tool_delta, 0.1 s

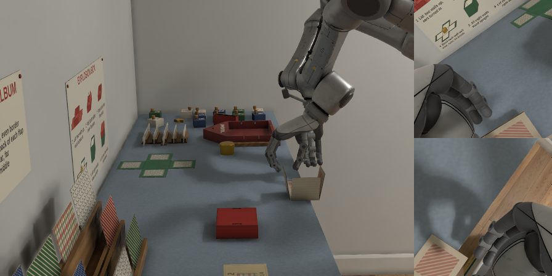R 284 528 1695, 0 71 -70, 1 70 71, 21, tips 16 32 134, 24 70 135, 6 69 135, -12 70 132. L 197 496 1552, -5 100 5, 100 5 0, 31, tips 15 -27 134, 25 -74 135, 7 -74 135, -11 -75 131. Base. Camera 591, -1 26 97, 100 3 0

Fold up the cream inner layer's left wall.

R500500500500500500501t500500500i500500500m500500500r500500500 L500500506t500500500i500500500m500500500 B500500500
